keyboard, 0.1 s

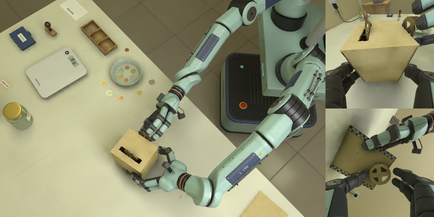R -23 1093 372, -56 1 -83, 41 -87 -28, 67, tips 0 -45 177, 15 45 178, -15 45 178. L -23 1157 273, -68 58 45, 56 0 83, 106, tips 0 67 177, 15 -61 178, -15 -61 178. Camera 1977, 3 92 40, 100 -3 0

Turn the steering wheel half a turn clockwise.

R> z4 L> x15
